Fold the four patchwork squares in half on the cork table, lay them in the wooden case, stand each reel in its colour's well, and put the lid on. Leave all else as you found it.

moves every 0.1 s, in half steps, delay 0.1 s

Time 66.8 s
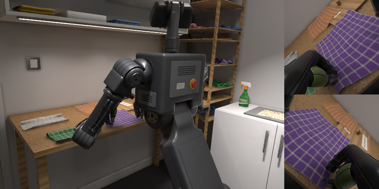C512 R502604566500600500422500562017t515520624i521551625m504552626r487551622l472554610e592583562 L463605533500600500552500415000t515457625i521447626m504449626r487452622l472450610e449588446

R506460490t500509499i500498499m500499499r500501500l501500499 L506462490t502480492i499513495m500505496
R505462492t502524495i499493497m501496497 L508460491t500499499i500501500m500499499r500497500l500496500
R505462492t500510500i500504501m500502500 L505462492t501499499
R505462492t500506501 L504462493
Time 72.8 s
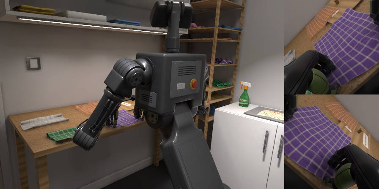C512 R503608564499600500422499563029t515523624i521568626m504567625r487565622l472568609e595584560 L465608532501600500552500414034t514481624i521431625m504432625r487433622l472432609e450588445

Rt500505500i500492499m500495500r500494500l500495500 Li500504500m500505500r500506500l500505500
Rt500505500i500491499m500495500r500494499l500495500 L499504497i499505500m500505500r500506500l500505500
Rt500506500i500494500m500495500r500494499l500495500 Li499505500m500505500r500506500l500505500
Rt500506500i500495500m500495500r500494500l500495500 L499506497i500506500m500505500r500506500l500505500
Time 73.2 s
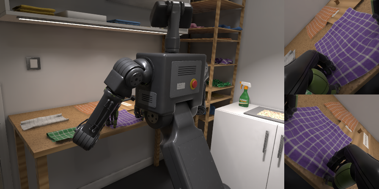C512 R504608564500600500422500563020t515526625i521559625m504561625r487558622l472562609e595584560 L465608532501600500552500414030t515481624i521434626m504438625r487440622l472438609e450588445

R500504500t500507500i500495500m500495500l500495500 Li500506500m500505500r500506500l500505500
Rt500508500i500494500m500495500r500495500l500495500 Li500507500m500505500r500506500l500505500
Rt500509499i500494500m500495500r500494500l500495500 L502508497i500501499m500505500r500506500l500505500
Rt500511499i500494499m500494500r500494500l501495500 Lm500505500r500506500l501505500
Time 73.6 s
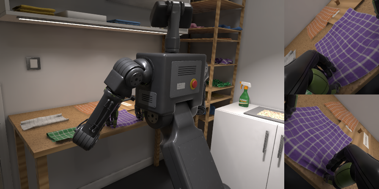C512 R504607563500600500422500563012t515527626i521553626m504555626r487552622l472556609e594584560 L465608532500600501552501415025t515480624i521438626m504444625r487447622l472444609e450588445

Rt500512499i500494499m500494500l501495500 Lm500505500r500505500l501505500
Rm500494500l501495500 Lm500505500l501505500
R499504502t501511498 L499506497m500505500
Rt501512499l500498500 Lt500496500m500501500r500497499l499500500
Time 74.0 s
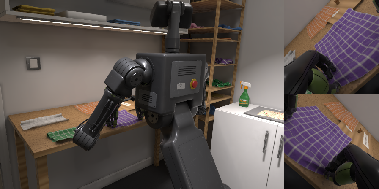C512 R504607563500600500422500563000t514534626i521547625m504549626r487547622l473550609e594584560 L465608532500600501552500414021t515479624i521437625m504450625r487453622l473450609e450588445

Lt501483497i499506498m500502498r500496499l500496500
Rt502520493i499493497m501495497 Lt503469492i499513496m501505497l500496500
Rt504533486i498486494m501492496 Lt504462486i499518493m501509495r500499500l500498500
Rt505544478i497480490m501490494 Lt503472488i500515495m501509496r500502501l500501500
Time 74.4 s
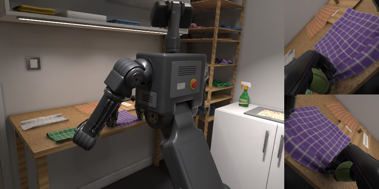C512 R504607563500600500422500563000t514536627i522547625m504547625r487547622l473549609e594584560 L465608531501600500552500414000t517461621i520445623m505453623r487449621l473447609e450588445

L500504500m500509497r500503501l500503500
L501506498i499513495
Lt501477490i498513495r500503500l500503500
Lt501476489i498514494
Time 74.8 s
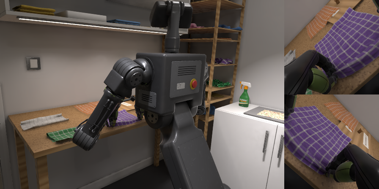C512 R503607564500600500422500563000t514539626i521548625m505547625r487547622l473549609e594584560 L465608532500600500552500415000t518460621i522446623m507454624r487452622l472450609e450588445

R501506498 L503506499
R501506498 Li498515494m498508496
Lt501475488
L502506497
Li500516493
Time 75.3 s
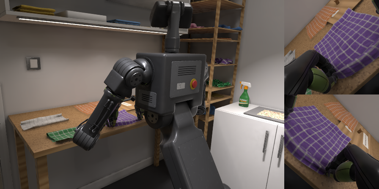C512 R503608564500600500422500563000t513540625i521548625m505548626r487547622l473549609e594584560 L465608532500600500552500414000t517460622i520446624m506455624r487453622l472451609e450588445

hold
hold
Lt500474487i493514494
L503504499
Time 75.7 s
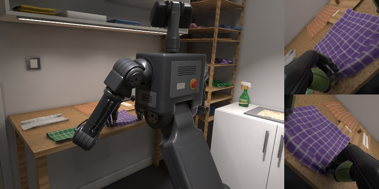C512 R503608564500600500422500563000t513540625i521548625m505548626r487547622l473549609e594584560 L465608532500600501552500415000t520459622i528448624m505456624r487453622l472451609e450588444

hold
Li498518492
hold
hold
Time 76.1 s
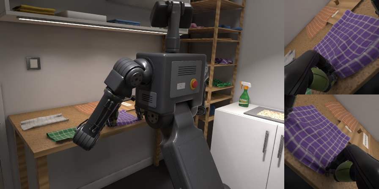C512 R503608564500600500422499563000t513540625i521548625m505548626r487547622l473549609e594584560 L465608532501600501552500414000t519457621i518445625m505457623r487453622l472451609e450588445

R501496498 L496498495497500501500
R501486498 L497488493
R501474498t506539480 L499474494
R501464498 L500464496
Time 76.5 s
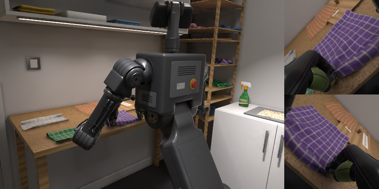C512 R503606564500600500422500563000t513540625i521548625m505548626r487547622l473549609e594584560 L465607531501600499552499414000t519457621i517445625m505457623r487453622l472451609e450588445

R501462498 L502462494
R502462497 L502462494499500502500
R502462497 L502462494
R502462497 L502462494
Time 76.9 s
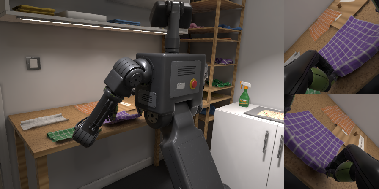C512 R504598563500600500422500563000t513540625i521548625m505548626r487547622l473549609e590584562 L465598530500600499552499414000t519457621i517445625m505458623r487453622l472451609e449587449

R502462497 L502462494
R502464497 L503464495
R504470498 L503472495
R504480498 L500480496
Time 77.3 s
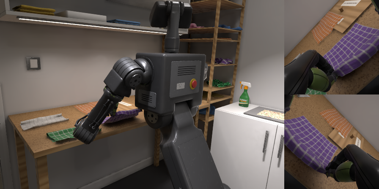C512 R504590563500600500422500563000t513540625i521548625m505548626r487547622l473549609e586583565 L465591530500600499552499414000t519457621i517445625m505458623r487453622l472451609e448586454

R501490498 L502488497
hold
R501498498
hold
R500498500 L498498499
R495500504498500499500 L493500503
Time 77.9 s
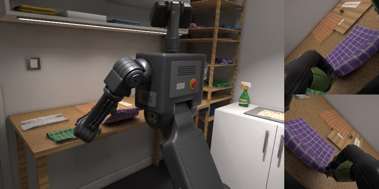C512 R504588563500600500422500563000t513540625i521548625m505548626r487547622l473549609e584582566 L466589529500600499552499414000t519457621i517445625m505458623r487453622l472451609e447585456

R489500510 L487500509499500497500
R481502514498500496500 L483502513498500496500
R477504518498500496500 L479504518497500498500
R477504521498500496500 L478504519497500498500
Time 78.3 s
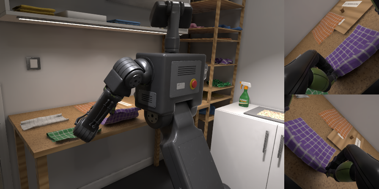C512 R501589565502600498422502563000t513540625i521548625m505548626r487547622l473549609e582582567 L463590532501600498552497414000t519457621i517445625m505458623r487453622l472451609e447585456

R478504519497500498500 L478502519498500496500
R477504518497500498500 L478502519498498496500
R476504520497500498500 L479506518498498496500
R478508519497500498500 L479508518498500496500
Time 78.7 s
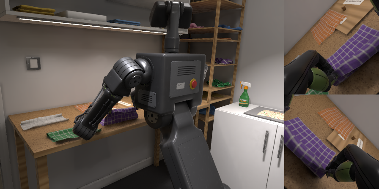C512 R496590570504600496422506563000t513540625i521548625m505548626r487547622l473549609e577581568 L458591536504600495552494415000t519457621i517445625m505458623r487453622l472451609e446583459

R478510519497500498500 L479508518
R478510519498500496500 L479510518498500499500
R479512518498500496500 L480514516497500498500
R480516516497500498500 L483516515498500496500t500477488
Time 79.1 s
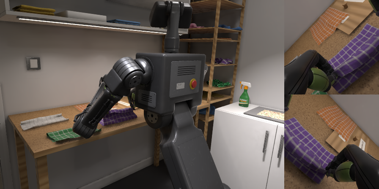C512 R491593575507600493423510563000t513541625i521548625m505548626r487547622l473549609e573580569 L454593541506600493552491415000t519457621i517445625m505458623r487453622l472451609e445582461

R482518517497500498500 L483516515498500496500
R483518515 L485518516497500498500
R483518515498500499500 L486518515
R483520515497500498500 L484518514498500499500
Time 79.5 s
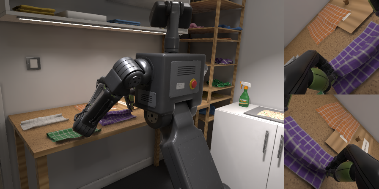C512 R487597579509599491423513562000t513541625i521548625m505548626r487547622l473549609e570580569 L450598544509599490552487415000t519456621i517445625m505458623r487453622l472451609e445582462

R483520515497500498500 L484518514498500496500
R483520515499500497500 L484520514498500496500
R483518515499500497500 L484518514
R488514511498500499500 L488514511498500499500
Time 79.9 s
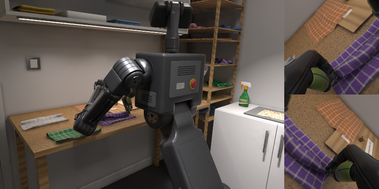C512 R483602582511599488423516562000t513541625i521549625m505548626r487547622l473549609e567580569 L446602548511599488551484416000t519456621i517445625m505458623r487453622l472451609e445582464

R493508507498500499500 L494508506
R496502502 L499502502
hold
R501498498 L501498498
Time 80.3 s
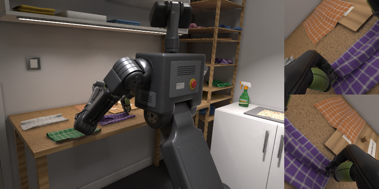C512 R481604585512598487423518562000t513541625i521549625m505548626r487547622l473549609e565579569 L444605550511598487551483416000t519456621i517445625m505458623r487453622l472451609e445581465

hold
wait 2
Rt506536482i498482491m500490494r500502500l500501500 Lt500479489i503518492m500504497r500498500l500498500
Rt504518492i500499499m499503498r499511501l497509502 Lt498494497i503507496m499493501r499489501l498492501
R500496500t502490499i500516501m498522502r499521501l498518501 L500496500t495515503i502489500m500478503r499481501l498481501
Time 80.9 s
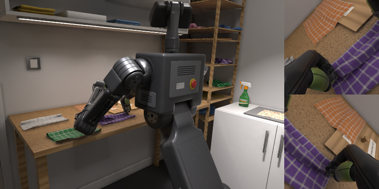C512 R481604585512598487423517562000t513541625i521549625m505548626r487548622l472549609e565579569 L444605550511599487551483416000t521456621i521445626m505459622r487453622l472451609e445581465

Rt502480499i500522501m499523500r500524501l500525500 Lt493525504i499482500m499468504r500475500l500475500
R500496500t502472500i499524499m500520500r501515499l501517499 Lt495529504i499480500m499474502r500481500
R500496500499500502500t500481500i500515499m500511498r501508499l501509499 Lt498517501i500487500r501489499
Rt500492500i500506499r500505499l501506499 L500496500t500506500i500496500m499494500r501495499l501495499
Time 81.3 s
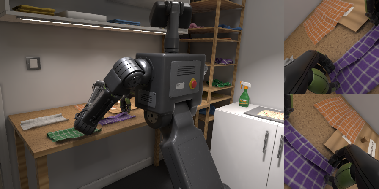C512 R480604585512598487423517562035t515522624i521572626m504572626r487571622l471573610e565579569 L444605550511599487551483416037t515480625i521426625m504428626r487427623l472426610e445581465

Rm500502500 Lt500499500m500498500
Lt500499500
R500496500t500501500r500501500 L500498500498500499500
hold
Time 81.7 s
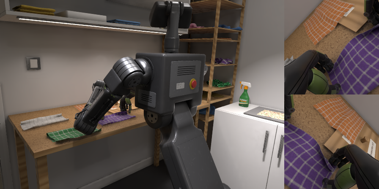C512 R480604585511598487423517562043t515518624i521575625m504575625r487575622l472578609e565579569 L444604550512598487551483416042t515482624i521425625m504425626r487424622l472423609e445581465

hold
hold
R495492504503500502500 L494492506503500502500
R490486512507500504500 L487486513506500506500
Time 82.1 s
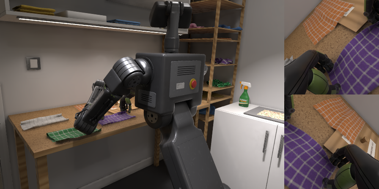C512 R480604585511598487423517562042t515519624i521575625m504575625r487575622l472578609e565579569 L444604551512598487551482416042t515482624i521425625m504425626r488424622l472422609e445581466

R487474518509500508500 L483474515509502508500
R486464515509500508500 L485464516511502509500
R492454509509500508500 L490454512511500509500e485484509
R498450503509500508500 L496450507509500508500
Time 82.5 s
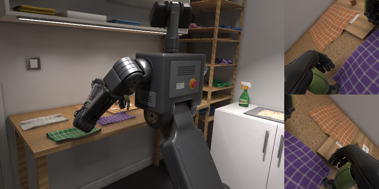C512 R477598589506600493422509562042t515519624i521575625m504575625r487575622l472578609e563578571 L440598555506600493551491414042t515482624i521425625m504425626r488424622l472422609e443579467

R504450500507500507500 L500450500507500507500
R506452499508500505500 L503450499508500505500
R504462498507500504500 L503460499507500504500
R501474498 L500472500
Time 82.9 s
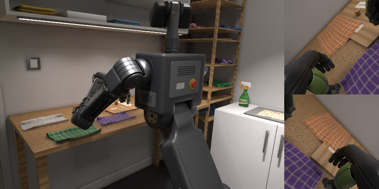C512 R477587590501600500422501563042t515519624i521575625m504575625r487575622l472578609e563575573 L439588556501600500551499414042t515482624i521425625m504425626r488424622l472422609e441576469

R501484498 L501486498
hold
R501498498502500501500 L501498498
hold
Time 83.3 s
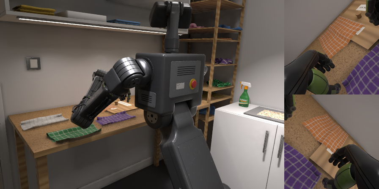C512 R477585590500600500422500563042t515519624i521575625m504575625r487575622l472578609e562574574 L439585556500600500551500414042t515482624i521425625m504425626r488424622l472422609e440575470

hold
R490498508500498500500 L494500510
R480498520 L483500523
R471498531499498502500 L471500534501500503500
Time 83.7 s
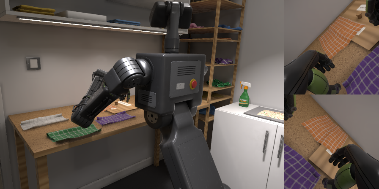C512 R475585591500600501422500562042t515519624i521575625m504575625r487575622l472578609e562574574 L438586558500600500551500414042t515482624i521425625m504425626r488424622l472422609e440575471

R465500540499496502500 L463500543
R463500543500496500500 L464502546
R462498542500496500500 L464500546
R462498542500496500500 L462500545
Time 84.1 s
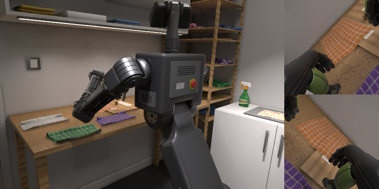C512 R467585601500600500420500560042t515519624i521575625m504575625r487575622l472578609e556571575 L430586568499600500551500414042t515482624i521425625m504425626r488424622l472422609e440571477

R463498540502496501500 L464500546
R464498541502496501500 L464502546500498500500
R462500542499494502500 L464504546
R464508541 L466510542
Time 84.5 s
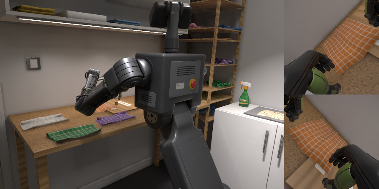C512 R459585611500600499418501557042t515519624i521575625m504575625r487575622l472578609e548565577 L422587578500600499552499415042t515482624i521425625m504425626r488424622l472422609e440565485

R467516538502498501500 L468520539
R472530532502498501500 L472534532
R479542522 L480546525
R486550515 L486554515
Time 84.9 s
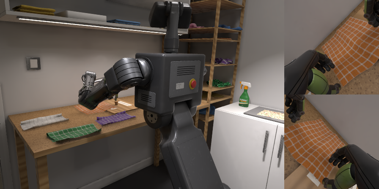C512 R452591619500600499417501555042t515519624i521575625m504575625r487575622l472578609e541560576 L415594587500600499552499415042t515482624i521425625m504425626r488424622l472422609e443560492

R493552507 L492552509
R499544502 L496544502
R501528498 L501530498502500501500
R502512497 L502514497
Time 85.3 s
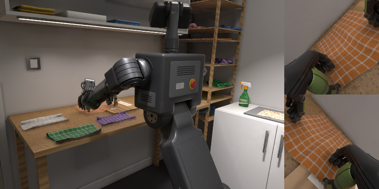C512 R450602621500600499417500555042t515519624i521575625m504575625r487575622l472578609e538561574 L413605589500600500552500414042t515482624i521425625m504425626r488424622l472422609e445560495

hold
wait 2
R501498498 L501498498
R501502498 L501500498
R501504498 L502502497
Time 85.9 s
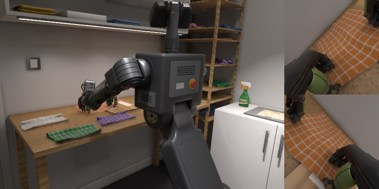C512 R450603621499600499417500556042t515519624i521575625m504575625r487575622l472578609e538562574 L413606589499600500552500415042t515482624i521425625m504425626r488424622l472422609e446561494

R502504497 L502504497
R502504497 L500504496
R502504497 L502504497
R502504497 L501504498
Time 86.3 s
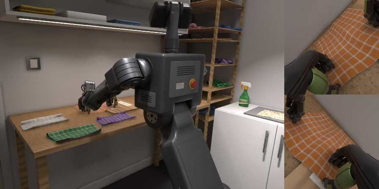C512 R450604621499600499417500556042t515519624i521575625m504575625r487575622l472578609e538562573 L413607589499600500552500414042t515482624i521425625m504425626r488424622l472422609e446561494

R502506497 L501506498
R501508498 L501504498
L501506498
Rm500501500
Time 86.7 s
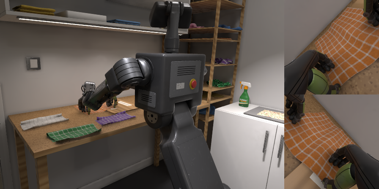C512 R450604621499600499417500555042t515518624i521575625m504575625r487575622l472578609e538562573 L413608589499600500552500414042t515482624i521425625m504425626r488424622l472422609e447561495

L499508497
Lt501499500
hold
hold
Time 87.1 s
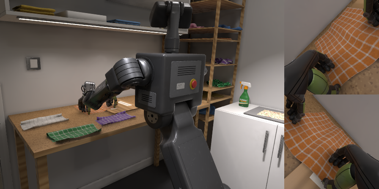C512 R450605621499600499417500555042t515518624i521575625m504575625r487575622l472578609e538562573 L413608589500600500552500414042t515482624i521425625m504425625r488424622l472422609e447561495

Rt500504500i500496500m500496500r500495500l500494500 Lt500495500i500505500m500505500r500505500l500506500
hold
Ri500495500m500496500r500494500l500494500 Li500505500m500505500r500505500l500506500
Rt500505500i500496500m500496500r500494500l500494500 Lt500495500i500505500m500505500r500505500l500505500
Ri500496500m500496500r500494500l500495500 Lt500494500i500505500m500505500r500505500l500505500
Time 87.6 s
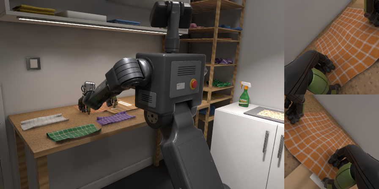C512 R450605621499600499417500555037t515519624i521571625m504571625r487570622l472572609e537562573 L413608589500600500552500414037t515482624i521430625m504430625r488429622l472429609e447561495

Rt500499500i500495500m500496500r500494500l500495500 Lt500499500i500505500m500505500r500505500l500505500
Rt500499500i500495500m500496500r500494500l500495500 Li500506500m500505500r500505500l501505500
Ri500495500m500496500r500494500l501495500 L499506497i500505500m500505500r500505500l501505500
R504506498i500495500m500496500r500494500l501495500 L500506496i500506500m500505500r500505500l500505500
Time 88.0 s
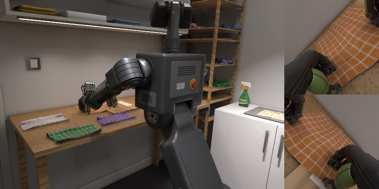C512 R449604621499600499417500555032t515519624i521566625m504566625r487562622l472565609e537562573 L413608590500600500552500414031t515482625i521436626m504436626r488436622l472435609e447561495

Ri500495500m500496500r500494500l500495500 Li500506500m500506500r500505500l500504500
Ri500495500m500496500r500494500l500495500 L502508494i500507500m500506500r500505500l500504500
R504508498i500494500m500496500r500494500l500495500 Li500507500m500506500r500505500l500505500
Ri500494500m500496500r500494500l500495500 Li500503499m500506500r500505500
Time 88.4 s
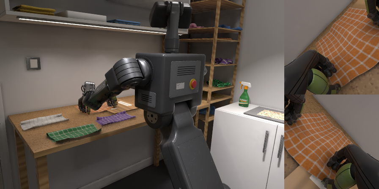C512 R449604621499600499417499555027t515519624i521561626m504561625r487555622l472559609e538562573 L413608590499600501552501414025t515481625i521440627m504443626r488442622l472440609e447561495

Ri500494500m500496500r500494500l500495500 Lm500506500r500505500l500505500
Ri500493499m500496500r500495499l500495500 Lm500506500r500505500l500505500
Ri500493499m500495500l500495500 Lm500506499r500505500l500505500
Ri500494499m500495500l500495500 Lt501483497i499508498m500503498r500505500l500504500
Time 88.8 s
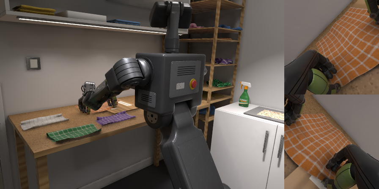C512 R449604621499600500417499555021t515519624i521554626m504556625r487548622l472553609e538562573 L413608590499600501552501414020t515481624i521443625m504449626r487448622l472446609e447561495

Ri500495499m500495500 Lt503470492i499515495m500506496r500504500l501503500
Ri499495499m500495500 Lt504460486i498519492m501508495r500503500l501503500
R504508498m500496500 Lt504469487i499515493m501508496
Rm500496500 Lt503475490i499514494m501508497l500501500
